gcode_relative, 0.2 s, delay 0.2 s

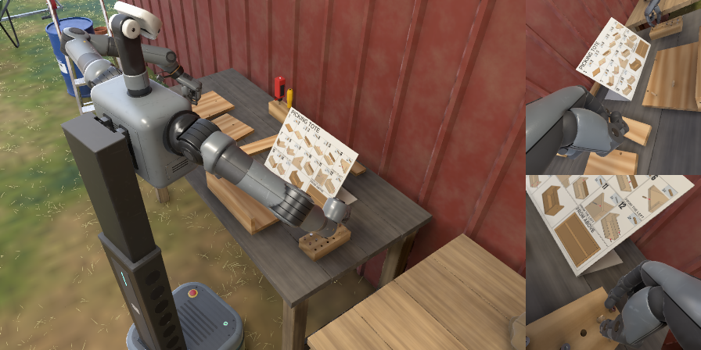R 499 -411 861, 4 2 -100, 96 27 4, 7, tips 17 30 124, 25 63 125, 6 44 75, -13 40 67. L 476 353 1083, 0 0 -100, -58 82 0, 0, tips 38 -63 102, 25 -42 65, 6 -41 65, -13 -38 59. Base. Camera -463 -968 2048, 54 53 -66, 69 -73 -1

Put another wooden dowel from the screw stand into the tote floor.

T1 G91 G1 X0.7 Y0.4 Z-7.4
